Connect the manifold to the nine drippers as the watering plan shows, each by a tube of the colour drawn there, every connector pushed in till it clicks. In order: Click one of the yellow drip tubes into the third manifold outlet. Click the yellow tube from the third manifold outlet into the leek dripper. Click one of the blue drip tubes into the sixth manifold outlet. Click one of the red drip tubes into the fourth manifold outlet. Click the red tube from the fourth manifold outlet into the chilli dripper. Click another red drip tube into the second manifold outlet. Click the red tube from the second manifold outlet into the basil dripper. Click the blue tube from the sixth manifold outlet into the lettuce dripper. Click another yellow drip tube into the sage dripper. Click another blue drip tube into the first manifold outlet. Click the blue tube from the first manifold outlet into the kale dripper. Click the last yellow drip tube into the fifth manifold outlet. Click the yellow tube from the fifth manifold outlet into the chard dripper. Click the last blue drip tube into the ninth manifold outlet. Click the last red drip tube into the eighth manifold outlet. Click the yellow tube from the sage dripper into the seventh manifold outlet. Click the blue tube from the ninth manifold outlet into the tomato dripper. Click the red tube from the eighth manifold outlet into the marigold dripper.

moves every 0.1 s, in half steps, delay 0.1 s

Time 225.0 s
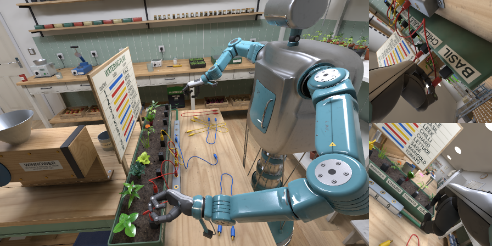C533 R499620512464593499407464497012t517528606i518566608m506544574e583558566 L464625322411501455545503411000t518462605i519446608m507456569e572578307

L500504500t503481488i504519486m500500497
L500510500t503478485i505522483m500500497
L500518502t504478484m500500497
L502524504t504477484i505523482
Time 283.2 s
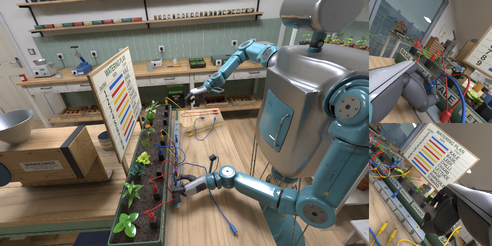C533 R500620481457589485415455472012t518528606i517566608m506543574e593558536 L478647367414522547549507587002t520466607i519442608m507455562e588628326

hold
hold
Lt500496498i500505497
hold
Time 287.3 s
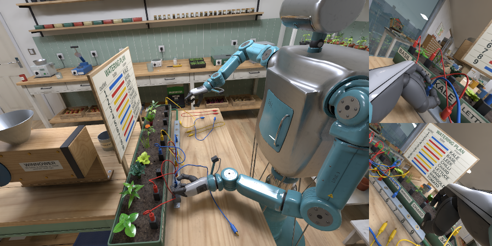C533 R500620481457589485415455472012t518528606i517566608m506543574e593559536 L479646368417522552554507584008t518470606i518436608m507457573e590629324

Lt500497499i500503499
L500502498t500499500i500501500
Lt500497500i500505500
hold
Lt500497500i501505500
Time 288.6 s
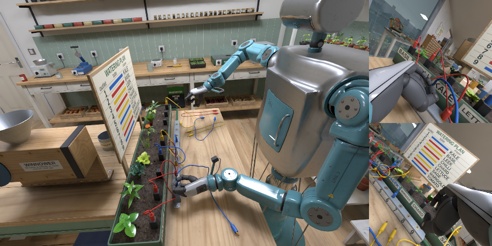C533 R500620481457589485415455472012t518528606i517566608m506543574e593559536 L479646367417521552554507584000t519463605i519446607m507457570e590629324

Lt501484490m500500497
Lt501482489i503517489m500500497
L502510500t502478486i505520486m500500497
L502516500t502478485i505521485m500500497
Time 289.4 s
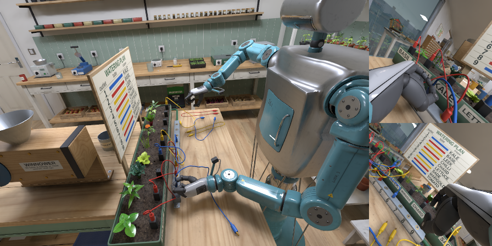C533 R501620481457589485415455472012t518528606i517566608m506543574e593559536 L478647367417520552554508584000t519462606i519446607m507456564e590629324

L504532500e525510537
L508540498e531512547
L508542496e525508537
Le514504516
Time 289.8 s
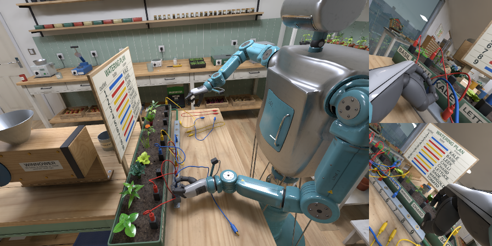C533 R501620481457589485415455472012t518528606i517566608m506543574e593559536 L478648367417519552554508584000t520462606i519446607m507456563e594631333

hold
hold
L506532498
L504522498
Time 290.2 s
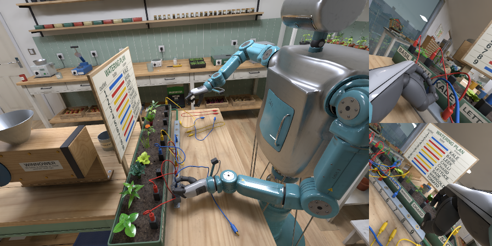C533 R501620481457589485415455472012t518528606i517566608m506543574e593559536 L478648367417519552554508584000t520462606i519446607m507456563e595631334

L502512500
L500502500
L500498500
hold
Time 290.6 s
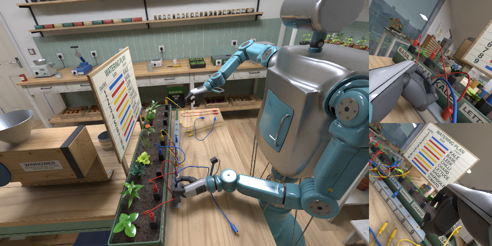C533 R501620481457589485415455472012t518528606i517566608m506543574e593559536 L478648368417522552554507584000t519462606i519446608m507456563e595631334

Lt502479485i505521484m500499499
Lt501482489i504518488m500499498
Lt501485491i503515490
Lt501488493i503512492m500501501
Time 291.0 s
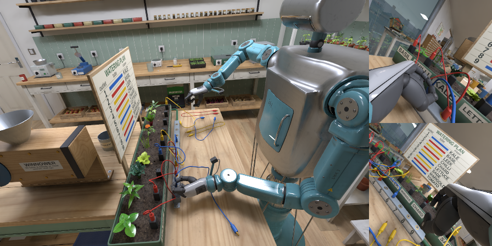C533 R500620481457589485415455472012t518528606i517566608m506543574e593558536 L478648368417522552554507584000t519462606i519447608m507455562e595631334

Lt500496497i501502496m500502507
Lt499504500i499494499m499500508
Lt499505501i499492500m499500507
Lt499505501i499493501m500500503
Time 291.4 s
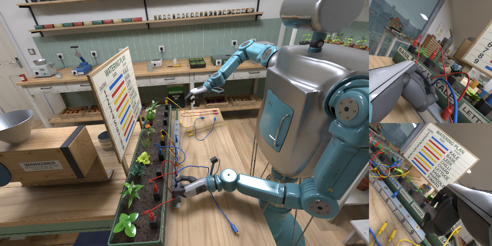C533 R501620481457589485415455472012t518528606i517566608m506543574e593558536 L478647368417521552554507584000t518464606i519443607m506456569e596631334

Li499497501m500500502
Lt500501500m500500502
Lt500502500i500499500m500500502
L512496494t500505500i500496499m500500502
L527488483498502498500m500500502
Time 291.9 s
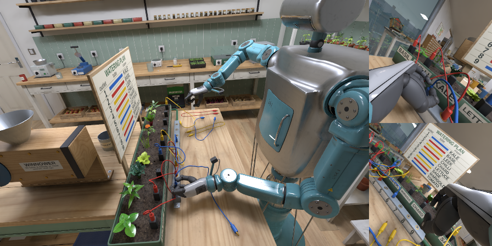C533 R500620481457589485415455472012t518528606i517566608m506543574e593558536 L478647367417522552554507584005t518468606i518438608m506456572e595631334

L541482467488504490500
L553476456477506479500
L561474452467512469500e523470385
L565478452459516461500t500499500i500501500e504456370
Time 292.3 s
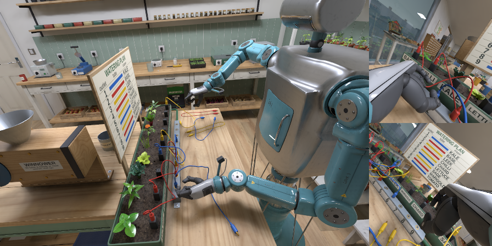C533 R500620481457589485415455472012t518528606i517566608m506543574e593558536 L486644361421532552557510582011t518472607i518434607m506456574e603630324

L565486452455516457500t500497499i500502499e489446380
L563490454453518457500t500499500i500501501
L561494456451518455500i500500501
L559498456451518455500
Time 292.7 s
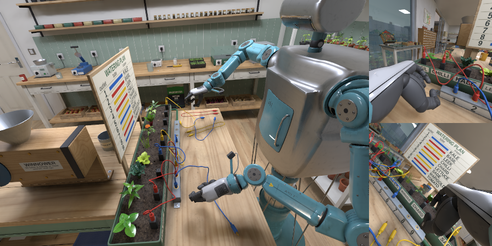C533 R500620481457589485415455472012t518528606i517566608m506543574e593558536 L501642351442568544570515570009t518471606i518435607m506456574e602619299

L557504456451516455500
L557508456451516455500
L559516456451516457500
L559524454453516457500e475478481
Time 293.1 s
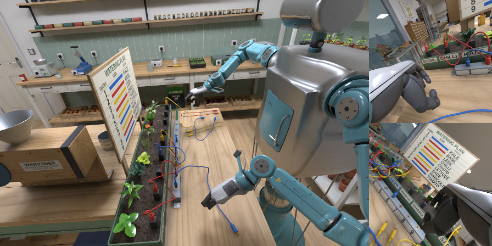C533 R500620481457589485415455472012t518528606i517566608m506543574e593558536 L515643341473594520583512555010t518471607i518435608m506456574e596611289

L553536459457514461500e480486489
L545546465463512467500
L533548477475508475500
L518542487484504486500
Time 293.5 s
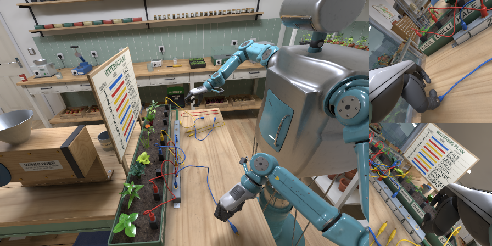C533 R500620481457589485415455472012t518528606i517566608m506543574e593558536 L529652330504599488591502542010t518471607i518435608m506456574e593608287

L506528494492502494500
hold
hold
hold
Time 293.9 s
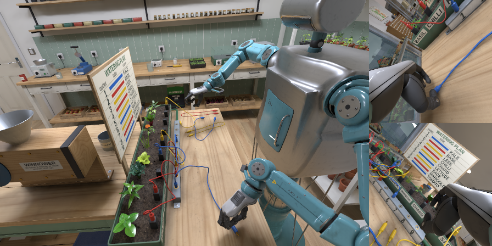C533 R500620481457589485415455472012t518528606i517566608m506543574e593558536 L531657329508598482591500541010t518471607i518435608m506456574e593609288

L500506498
L502512494
L502524494
L502530498
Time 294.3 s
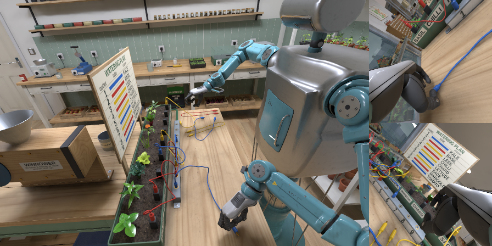C533 R500620481457589485415455472012t518528606i517566608m506543574e593558536 L531658328508598483591500541010t518471607i518435608m506456574e594608287

L500528500
L500520500
L500512500
Lt500497500i500503500
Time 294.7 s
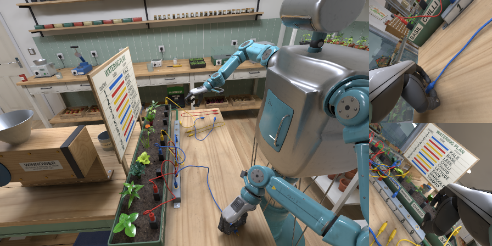C533 R500620481457589485415455472012t518528606i517566608m506543574e593558536 L531664328508598483591500541010t518471607i518435608m506456574e595610288

Lt500495500i500505500
L502502498
Li501505500
Lt500498500i501505501
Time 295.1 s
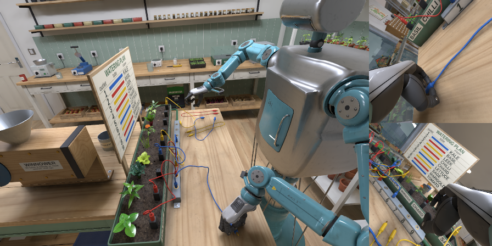C533 R500620481457589485415455472012t518528606i517566608m506543574e593558536 L531664328508598483591500541004t518467607i518440607m506456574e595610288

Lt500500498i500503499
Lt501492495i501508495m500500497
Lt502484490i503514490
Lt502483490i503515490m500500497
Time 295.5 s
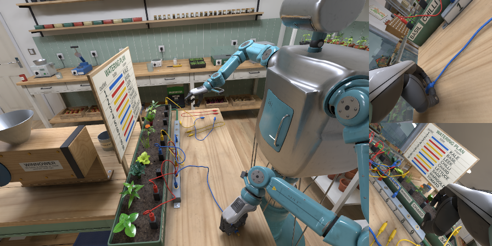C533 R500620481457589485415455472012t518528606i517566608m506543574e593558536 L531664328508598483591500541001t518466605i519442607m506456572e595609288

Lt502483491i503517490m500500497
Lt502485493i503516491m500500497
Lt502488495i502513493m500500497
Lt502486493i502515491m500500497
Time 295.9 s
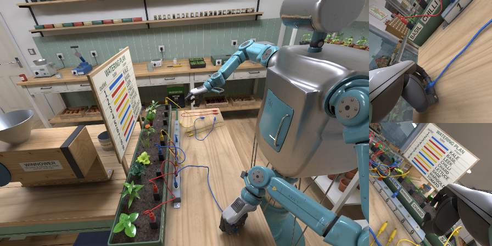C533 R501620481457589485415455472012t518528606i517566608m506543574e593558536 L531664328508598483591500541000t518464605i519442607m506456569e595609288

Lm500500497
L500498500t502485492i504516490m500500497
L498484502502498500500t503479488i505521485m500500497
L496462502504494502500t502482490i504519487
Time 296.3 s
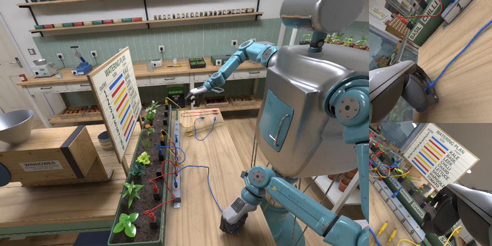C533 R500620481457589485415455472012t518528606i517566608m506543574e593558536 L532663328508598483591500541000t518464605i518442607m506456565e595609288

L490440504510480506500t501486493i503515490m500499497e486498500
L482426509516466512500t501490496i502512493e480508511
L469420519521454521500t501491496i502511493m500499499e475524529
L461420527525450527500e469534545
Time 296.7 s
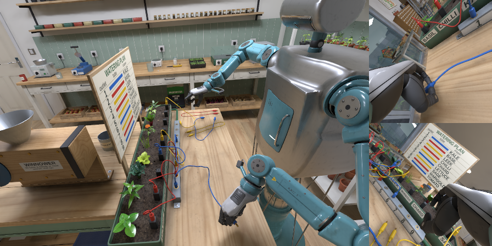C533 R500620481457589485415455472012t518528606i517566608m506543574e593559536 L528650330503600493582502557001t518465605i518442608m506455562e593610289

L453426533525450533500t502488494i503513492e462538557
L447432539525452539500t502485492i502516489e464544573
L441440544525456543500t503483490i504518487m500500501e466540579
L435446548525462547500t503480489i505520486
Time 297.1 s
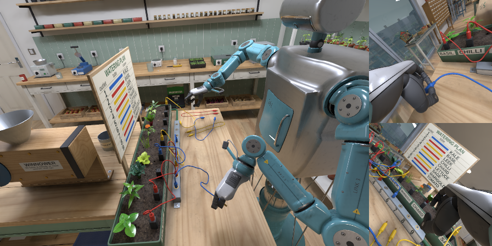C533 R500620481457589485415455472012t518528606i517566608m506543574e593559536 L517634338477597509555505583001t518465605i519443608m506455562e586618301

L428454552523472551500t503478487i504521484
L424460556523482553500t503478486i505522483
L422466558522494555500
L418472558524506555500e493504520
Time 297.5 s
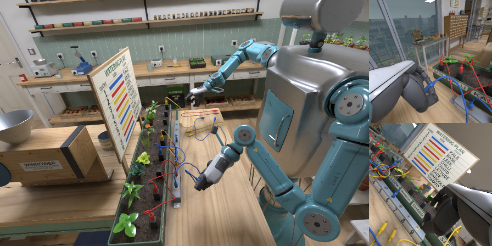C533 R500620481457589485415455472012t518528606i517566608m506543574e593559536 L500624349441579518536506593000t518464605i519443607m506455563e580623315

L416482558525518551500e496498500
L414490556527526549500e496496492
L410498555529534543500e492492486
L410504555529542539500e484490488
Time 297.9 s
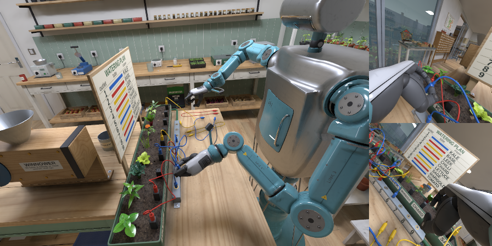C533 R501620481457589485415455472012t518528606i517566608m506543574e593559536 L481619363422548539546504589000t518464605i519442608m506455563e578623318

L417516550527542531500e480488493
L427530542525538523500e476492505
L449538529518528515500e484498514
L472540515510516508500e496504516
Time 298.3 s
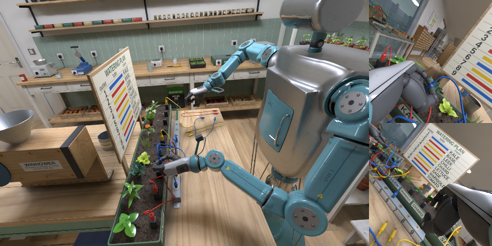C533 R500620481458589485415455472012t518528606i517566608m506543574e593558536 L464622374429522567569500573000t518464605i519442608m506455563e573621318

L490528506504508502500e502504510
Lt503480488i505522483e502502504
L500504498t502483491i504519486m500499499
Lt502485492i503517490m500499498
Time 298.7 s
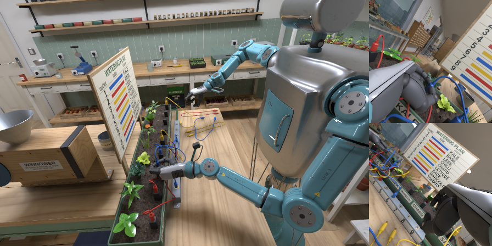C533 R500620481457589485415455472012t518528606i517566608m506543574e593558536 L462626376432519571572499569000t518464605i519442608m506455563e573622320

Lt501488494i502513493
Lt501489495
Lm500501501
hold
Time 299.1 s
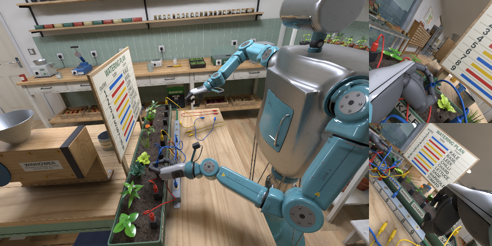C533 R500620481457589485415455472012t518528606i517566608m506543574e593559536 L462626376432519571572499569000t516464605i525443608m506454561e573622320

hold
hold
hold
hold
hold
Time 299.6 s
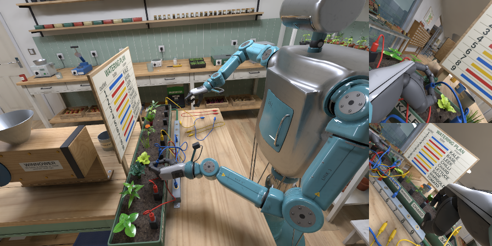C533 R500620481457589485415455472012t518528606i517566608m506543574e593559536 L462626376432519571572499569000t515464605i525444608m506455562e573622320

L500500498504500492500i495510494
L502500498508500484500t503492496i495509495
L502502498511500480500t503493497i497509495
L502502500511500482500t503493497i501509495
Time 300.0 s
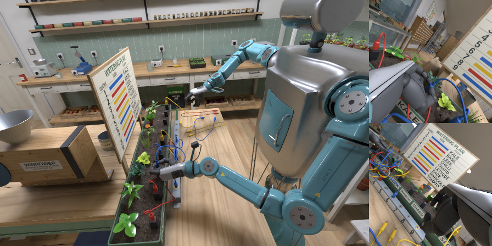C533 R500620481457589485415455472012t518528606i517566608m506543574e593559536 L462627375434521572572491569001t516465606i519442609m506455562e572621318

L500502500506500488500t502494498i501508496
L500500500i501507496
hold
hold
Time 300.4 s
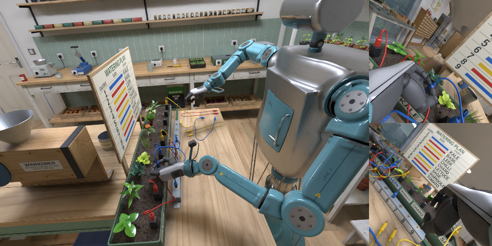C533 R500620481457589485415455472012t518528606i517566608m506543574e593559536 L462627375435523573571483568002t517466606i518443609m506455562e570619316

L498500500500500508500t501494498i501506497
L498500498502500516500
L500502500501500518500
L500504498501500518500
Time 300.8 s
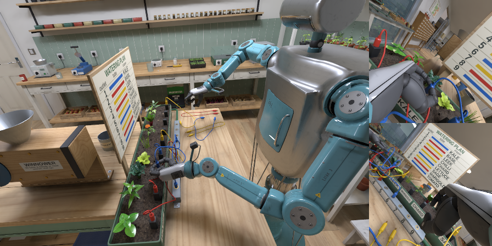C533 R500620481457589485415455472012t518528606i517566608m506543574e593559536 L462627375434518573572488568002t517466607i518443609m506455562e571621318

L500506500
L500508500e511510520
L500508500e510508516
L500508500e506506510
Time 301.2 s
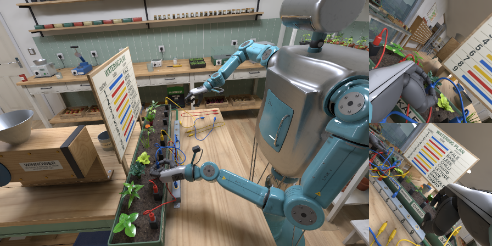C533 R500620481457589485415455472012t518528606i517566608m506543574e593558536 L462628375433513573573493568002t517466607i518443609m506455562e575624323

L500506500e502502504
hold
hold
hold
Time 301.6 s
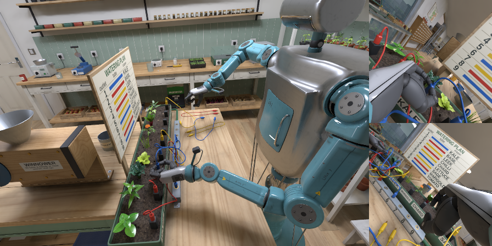C533 R500620481457589485415455472012t518528606i517566608m506543574e593558536 L462629375433513573573493568002t517466607i518443609m506455562e576624324

L500506500t501493497i501507496m500500501
L500512500t502489495i502511494m500500502
L500516498t502485492i503514491m500500501
L502518498498500498500t502483490i503516489
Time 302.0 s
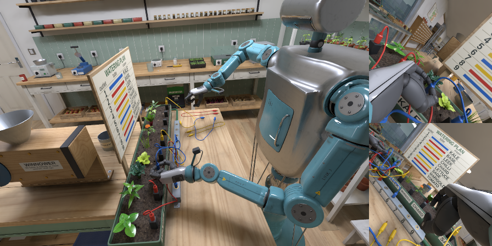C533 R501620481457589485415455472012t518528606i517566608m506543574e593558536 L462630375433513573573493568001t518465606i518443609m506455563e576625325

L502520500t502481489i504518487
L502520500500498496500t502479487i504521485
Lt502477485i504522483
Lt503475483i505524481m500500499
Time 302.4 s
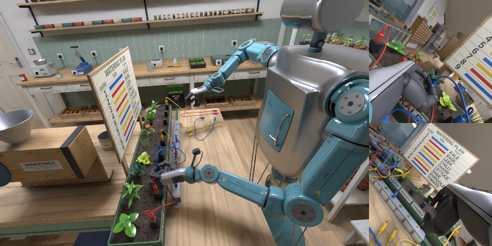C533 R501620481457589485415455472012t518528606i517566608m506543574e593559536 L462631375433514573572492569001t518465606i519443608m506455563e576625326

L502508500500500500500
L502500500
L502498500
hold
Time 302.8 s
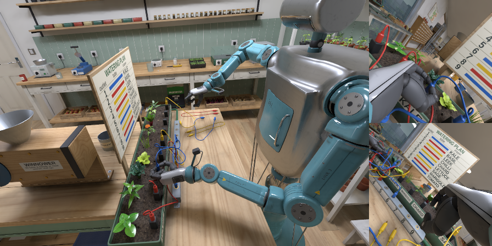C533 R500620481458589485415455472012t518528606i517566608m506543574e593559536 L462631375433514573572493569000t518464606i519443609m506455562e576625326

hold
Lt503477485i505523483m500500501
Lt502487493i503513491m500501505
Lt500499499i500501498m500502508
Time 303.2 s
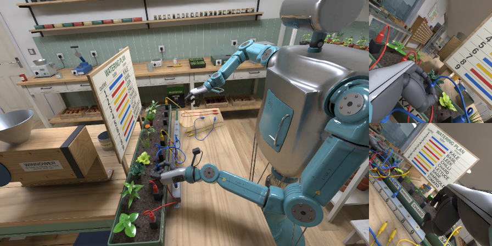C533 R500620481457589485415455472012t518528606i517566608m506543574e593559536 L462630375433514573572492569000t518464606i518442609m506455563e577625326

Lt500503501i500497499m500500506
Lt500503501i500497499m500500503
Lt500503500i500498499m500500502
L500496500500502504500t500506501i499495499m500500502
